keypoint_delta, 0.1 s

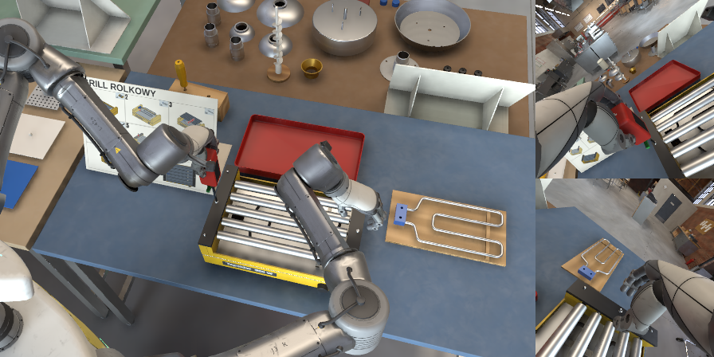R 179 1098 600, 0 100 0, 97 0 -24, 49, tips 13 18 134, 25 83 135, 6 84 135, -11 84 131. L -184 969 674, 1 100 1, -25 1 -97, 36, tips 14 -24 134, 25 -76 135, 7 -76 135, -11 -47 60. Base. Camera 1280, -3 84 54, 100 4 0

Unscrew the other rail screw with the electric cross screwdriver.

R500500501505500498496500500t500500500m500500500r500500500 L499505500504499514496500486t500463487i498518495m500518493r500501500 B500500500
